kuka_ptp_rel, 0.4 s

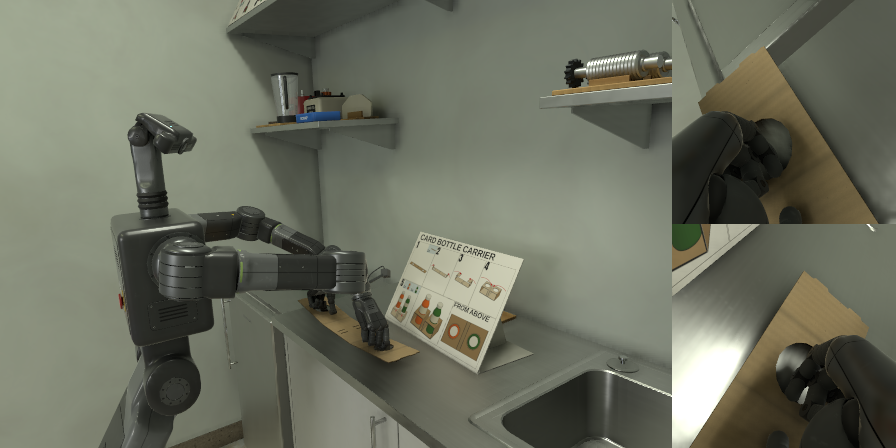R joints 81 9 -101 68 73 -98 150, 514 -80 915, 0 18 -98, 2 -98 -18, 15, tips 17 24 106, 17 66 107, 6 43 74, -10 40 66, -22 39 60. L joints 85 25 -108 80 -106 92 -32, 509 195 915, 1 -18 -98, 1 -98 18, 15, tips 17 -24 107, 17 -66 107, 6 -43 74, -10 -40 66, -21 -39 60. Torso joints 384. Base. Camera -130 -1118 1507, 46 87 -19, 88 -47 -6

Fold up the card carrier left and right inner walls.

R: PTP_REL {A1 3.28, A2 11.46, A3 2.98, A4 10.13, A5 1.18, A6 -0.48, A7 -2.60}
R: GRIP(16.8)
R: SET_index({index_x -0.6, index_y 3.7, index_z 1.2})
L: PTP_REL {A1 4.05, A2 10.12, A3 1.50, A4 5.23, A5 1.47, A6 -0.52, A7 -6.22}
L: GRIP(16.1)
L: SET_index({index_x 0.5, index_y -3.6, index_z 0.7})
